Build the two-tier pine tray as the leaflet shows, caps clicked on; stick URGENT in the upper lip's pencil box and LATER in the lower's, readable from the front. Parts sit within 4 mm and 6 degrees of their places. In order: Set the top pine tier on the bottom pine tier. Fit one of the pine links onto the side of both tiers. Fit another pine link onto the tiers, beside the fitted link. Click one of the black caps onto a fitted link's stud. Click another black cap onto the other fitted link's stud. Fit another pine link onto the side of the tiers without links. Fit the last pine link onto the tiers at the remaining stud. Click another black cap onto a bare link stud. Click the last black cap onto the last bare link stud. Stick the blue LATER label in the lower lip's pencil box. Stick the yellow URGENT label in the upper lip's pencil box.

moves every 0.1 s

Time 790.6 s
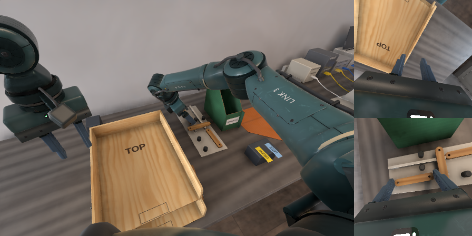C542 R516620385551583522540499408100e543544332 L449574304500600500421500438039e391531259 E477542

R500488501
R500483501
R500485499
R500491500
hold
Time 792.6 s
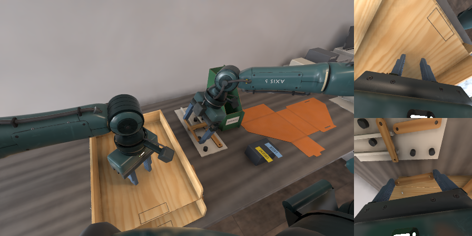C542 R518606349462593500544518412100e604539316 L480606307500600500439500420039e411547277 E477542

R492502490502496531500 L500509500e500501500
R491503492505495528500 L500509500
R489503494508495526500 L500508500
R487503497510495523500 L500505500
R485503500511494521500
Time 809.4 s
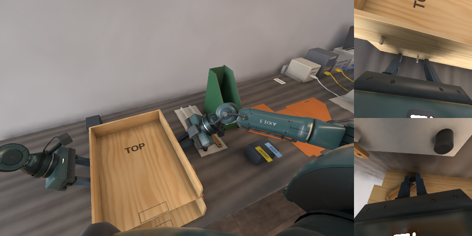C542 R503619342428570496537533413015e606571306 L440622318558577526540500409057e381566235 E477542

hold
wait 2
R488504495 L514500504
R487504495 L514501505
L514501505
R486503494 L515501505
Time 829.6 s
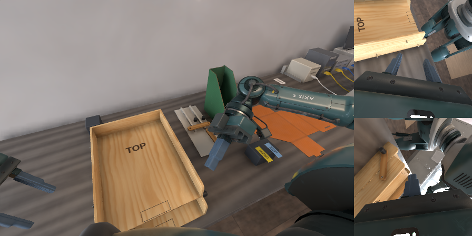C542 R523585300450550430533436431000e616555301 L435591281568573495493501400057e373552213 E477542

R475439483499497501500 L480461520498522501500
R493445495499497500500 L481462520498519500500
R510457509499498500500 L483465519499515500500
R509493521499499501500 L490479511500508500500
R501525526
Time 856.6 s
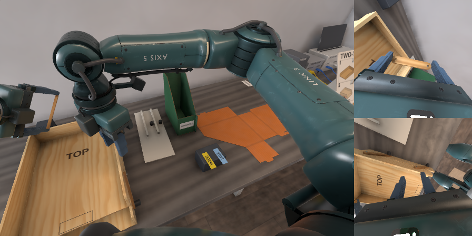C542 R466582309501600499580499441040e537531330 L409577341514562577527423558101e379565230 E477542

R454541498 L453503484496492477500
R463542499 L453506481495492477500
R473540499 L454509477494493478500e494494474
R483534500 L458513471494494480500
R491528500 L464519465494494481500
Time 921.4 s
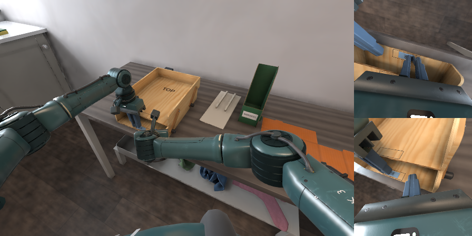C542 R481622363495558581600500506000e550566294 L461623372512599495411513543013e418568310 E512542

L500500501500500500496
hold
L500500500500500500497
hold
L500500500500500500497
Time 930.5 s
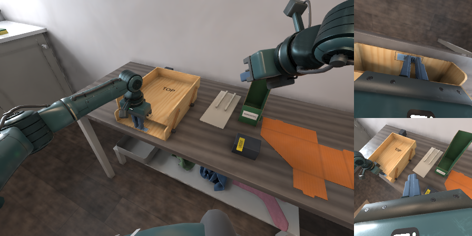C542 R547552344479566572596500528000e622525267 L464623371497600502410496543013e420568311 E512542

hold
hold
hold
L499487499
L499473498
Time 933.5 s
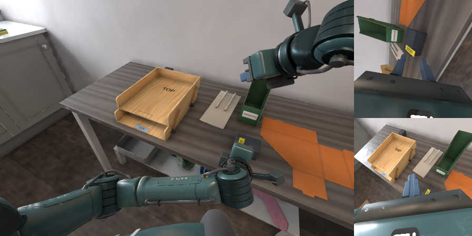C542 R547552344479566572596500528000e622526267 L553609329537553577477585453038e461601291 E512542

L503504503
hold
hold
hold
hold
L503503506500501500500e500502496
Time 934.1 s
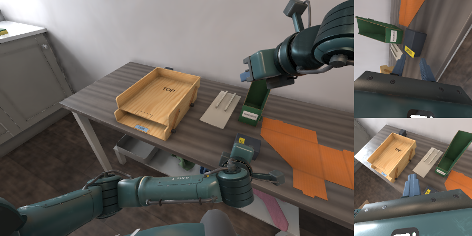C542 R547552344479566572596500528000e622526267 L553609329537553576476585453038e461601291 E512542

L505507512e502505492
L506507513
L506504513500500499500
L506502513
L505501511
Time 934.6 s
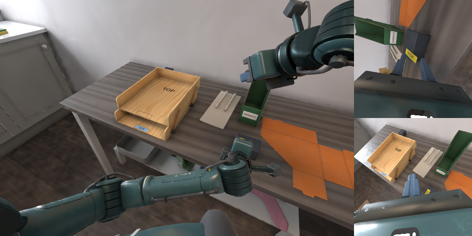C542 R547552344479566572596500528000e622526267 L557612336538553576477585453038e463602290 E512542

L503500506
hold
hold
L500500500500500500495
hold
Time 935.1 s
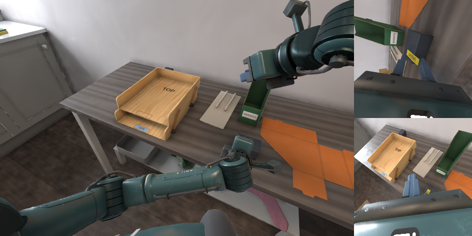C542 R547552344479566572596500528000e622526267 L557612338538553576477585453033e464601290 E512542

L500500500500500500495
L500500500500500500495
L500500500500500500495
L500500500500500500495
L500500500500500500495
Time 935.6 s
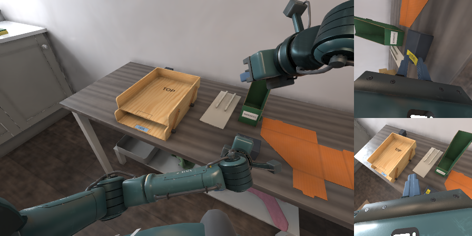C542 R547552344479566572596500528000e622526267 L557612338538553576477585453020e464601290 E512542

L500500500500500500495
L500500500500500500495
L500500500500500500495
L500500500500500500495
L500500500500500500497
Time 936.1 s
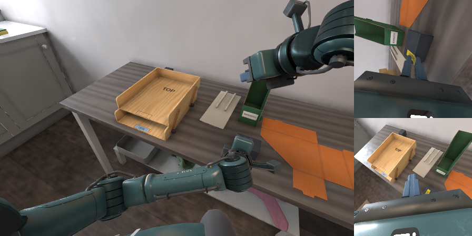C542 R547552344479566572596500528000e622526267 L557612338538553576477585453009e464601290 E512542

L500500500500500500497
hold
L500500500500500500497
hold
hold
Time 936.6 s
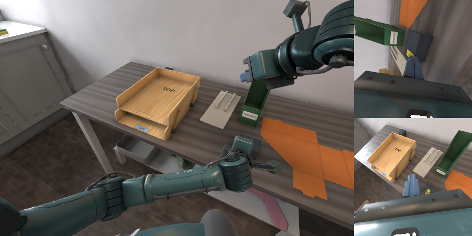C542 R547552344479566572596500528000e622526267 L557612338538553576477585453000e464601290 E512542

hold
hold
L500496499
L499492498
L499489498
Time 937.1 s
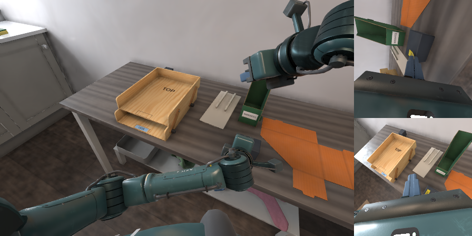C542 R547552344479566572596500528000e622526267 L557610337538553576477585453000e464601291 E512542

L499487497
L499483497e502495506
L498481497
L498487498
hold
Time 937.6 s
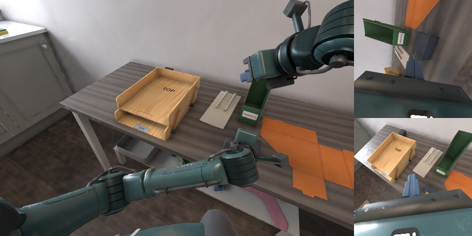C542 R547552344479566572596500528000e622526267 L556602336538553576477585453000e465599292 E512542

hold
hold
L489489505
L474481512
L458487521e462497511
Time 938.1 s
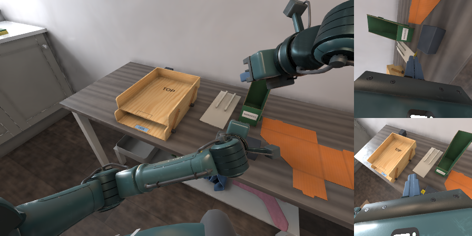C542 R547552344479566572596500528000e622526267 L549597339538553576477585453000e461599294 E512542

L447498528500501501500e448497510
L444498532500502503500e445492509
L448492533498505507500e451484511
L456486532496510513500e460472519
L464484528495515518500e470464524
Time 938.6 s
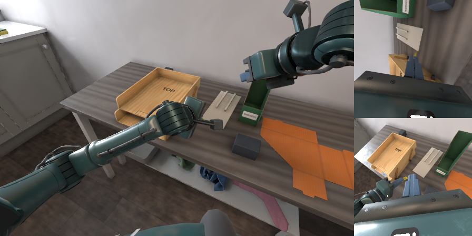C542 R547552344479566572596500528000e622526267 L521593357538561569459578453000e435591301 E512542

L470482525494518520500
L473480523493520521500
L476480521492523521500
R498499501 L477480519492525519500
R484497503497503501500 L475481518492526517500
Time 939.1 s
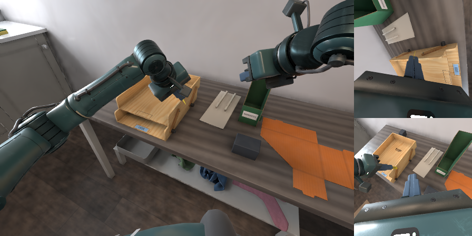C542 R546552344479566572596500528000e622525267 L508583368535581546421553468000e427570313 E512542

R467497505494506501500 L472483516492527516500
R454504505491509501500 L468487514491528514500
R448512502490512501500e449487539 L465491511491528513500
R448521498493511501500e449490533 L462499506491528511500
R451528496497508501500e454500527 L460509500491528509500
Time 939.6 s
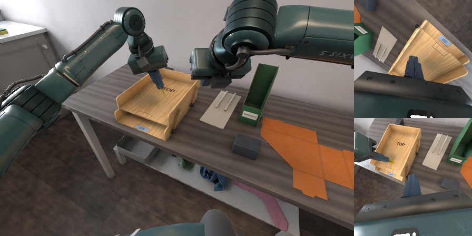C542 R523556345489576565599505511000e599519286 L490577374529595514404528508000e427556317 E512542

R456533497504503500500 L463519496492526507500
R458536499510499499500 L468526495493523505500
R458539502514496499500 L478529496493518504500
R458542506515494498500 L488528497495514503500
R456543510511495499500 L496518499498508501500
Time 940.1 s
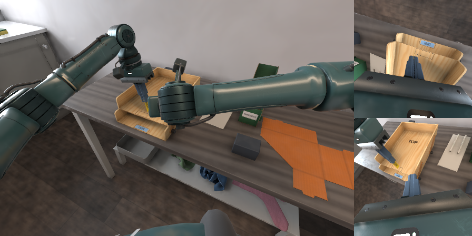C542 R499577346489563577599501513000e578529296 L475590372521597490412523542000e425557316 E512542

R455541514507497500500e453529510 L499506500
R465540521e461525505
R479538527
R498531528
R510520523
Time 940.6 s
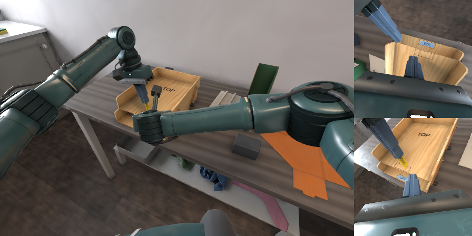C542 R484599359488559580599500515000e560543299 L475592372521597490413523543000e425558316 E512542

R510511513
hold
hold
R501499501
hold
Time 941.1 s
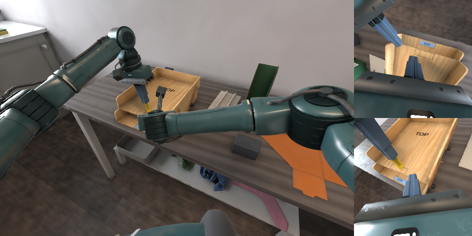C542 R486600361487559580599500516000e562545299 L475592372521597490413523543000e425558316 E512542

hold
hold
R500499501
hold
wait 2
L499508502499500500500
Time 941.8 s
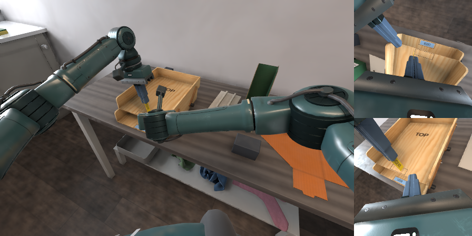C542 R486600361487559580599500516000e562545299 L475592372521597490413524543000e425558316 E512542

L499515505499499500500
L498517506499499500500
L497514505
L495511504
L493510504
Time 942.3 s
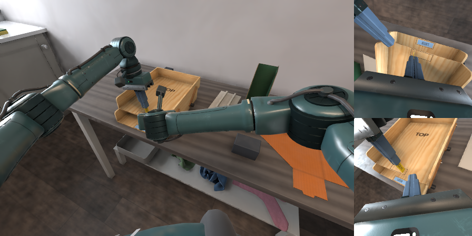C542 R486600361487559580599500516000e562545299 L473599374521597488413524542000e426560316 E512542

L492509504
L492509504
L492509504
L492509503
L494509503
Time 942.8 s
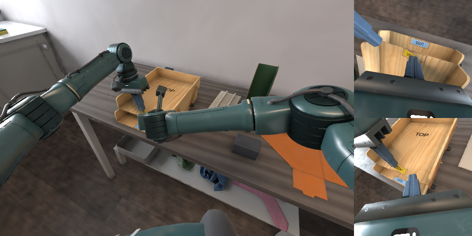C542 R486600361487559580599500516000e562545299 L469604376521597488413524542000e426561315 E512542

L495509503
L496508502
L497507501
L498504501
hold
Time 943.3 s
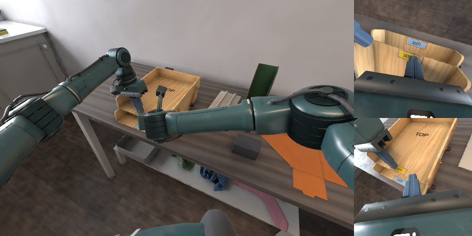C542 R486600361487559580599500516000e562545299 L467608377521597488413524542000e426563315 E512542

L500500500
hold
R500501501
R495503506
R489506511
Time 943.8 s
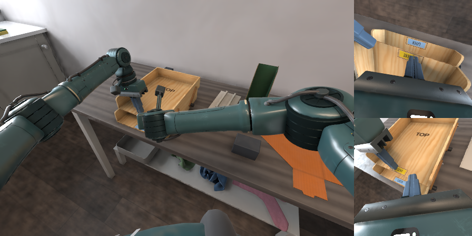C542 R485601363487559580599500516000e561545299 L467608377521597489413524542000e426563315 E512542

R486507513
R486507514500501499500
R487507514
R487507513
R488507513
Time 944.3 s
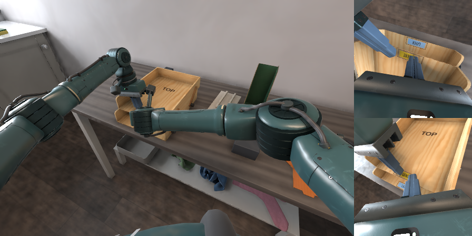C542 R477605371489559580599499514000e549550297 L467608377521597489413524542000e426563315 E512542

R489507512
R493507509499500500500
R497507505
R499507502
R500507500
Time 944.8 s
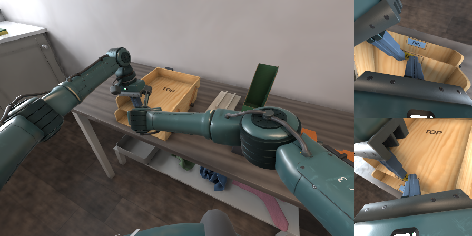C542 R474608375489559580599499514000e543553296 L467608377521597489413524542000e426563315 E512542

hold
hold
R500505500
R500504500 L500501500500500500513
hold
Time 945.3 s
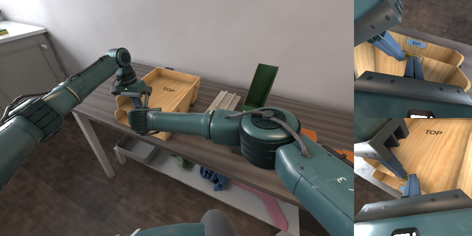C542 R474608375489559580599499514000e543554296 L467608377521597489413524542006e426563315 E512542

hold
hold
L499499501
L496500503501500502500
L493502504502500505500
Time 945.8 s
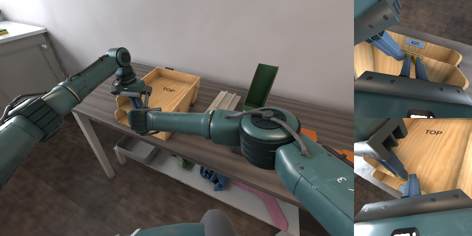C542 R474608375489559580599499514000e543554296 L466608378519598490412521543013e425562315 E512542

L491502505503500506500
R501503499 L492501505503500506500
R501500499 L495501503
R501496498 L499501501501501501500
R505485490
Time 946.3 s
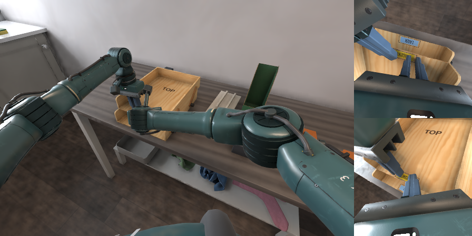C542 R475608374489559580599499514000e544553296 L463609379512599493411514544013e425562315 E512542

R511476481e523478508 L500500500500500500500
R516473474
R516476472
R510485482
R504495494
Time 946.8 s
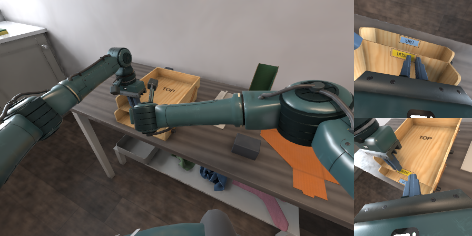C542 R481595362488559580599500515000e557543299 L463609379512599493411514544013e425562315 E512542

hold
R500500500
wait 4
R500501499
hold
hold
hold
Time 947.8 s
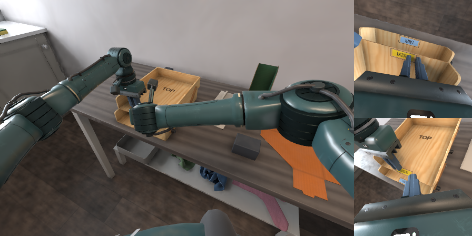C542 R481596362489559580599499514000e557543299 L463609379512599493411514544013e425562315 E512542

R501488493
R504476485 L501500499
R513475474 L504500497502500503500
R521480465 L507501496503500505500
R525486463e527486498 L509501495503500506500
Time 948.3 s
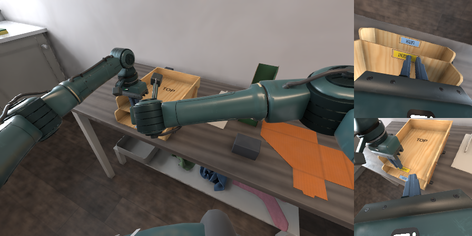C542 R487586351489559580599499515000e565536299 L465609378508600496411509544013e425562315 E512542

R523490467e523488497 L509501495503500506500
R514495480e514493498 L505503497502500504500
R505499493e505498499 L501505499
Re500499500 L500505500
L501506499
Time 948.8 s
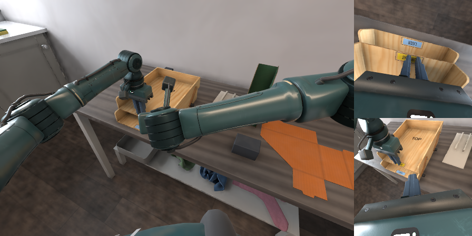C542 R493583342489559580599499514000e572533298 L467610377502600499410503544013e426563315 E512542

hold
hold
hold
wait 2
L500505500500500502500
L500505500502500504500
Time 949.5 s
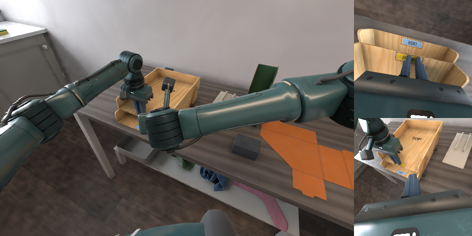C542 R493584342489559580599499514000e572533298 L467611377501600499410502544013e426563315 E512542

L500505500501500503500
L500505500500500501500
hold
hold
R500488500500500501526 L499501500
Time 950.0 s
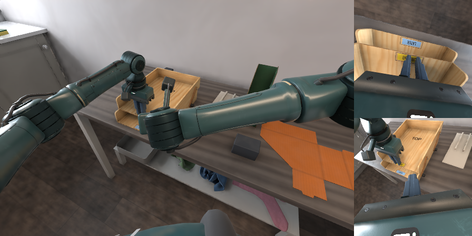C542 R493584342489559580599499514000e572533298 L467611377498600501410497544013e426563315 E512542

R500475500500500501540 L499495500
R500464500500500500540 L498485498
R500459500500500500540 L497476495
R500458500500500500540e502475494 L496471495e492486502
R500462500500501500540 L495467496500500500516
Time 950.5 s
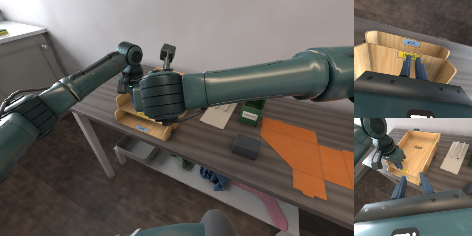C542 R493564342488559580599500515040e574523296 L466601376498600501410498544013e424559315 E512542

R500477500500500500537 L487462490
R500493500500500500500 L479458483500500500529e474476494
L478455481e470463492
L481451480499500500527e473458490
Re500499500 L483450479e478459489
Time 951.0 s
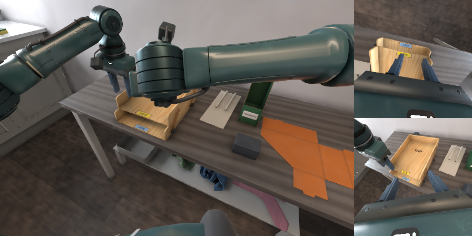C542 R493558342489559580599500514077e574519295 L457577367498600501410497544052e411543312 E512542

R500500500 L483457478499500500525e479464486
L485491482e479479484
L489523488e482499487
L494524494e490505493
Le497502498
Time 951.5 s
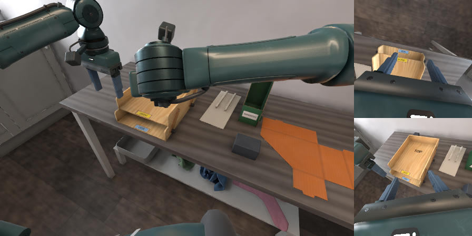C542 R493558342489559580599500514077e574519295 L450573359498600501410498544077e401534305 E512542

hold
hold
L500501500
hold
hold
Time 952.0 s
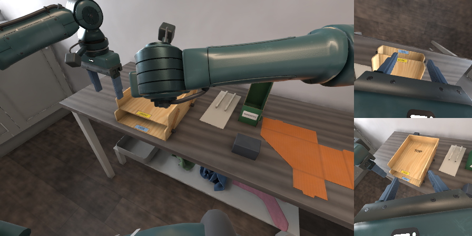C542 R493558342489559580599500514077e574519295 L450574359498600501410498544077e401535305 E512542

hold
hold
hold
hold
hold
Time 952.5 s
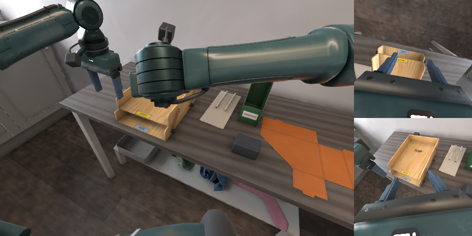C542 R493558342489559580599500514077e574519295 L450574359498600501410498544077e401535305 E512542

done
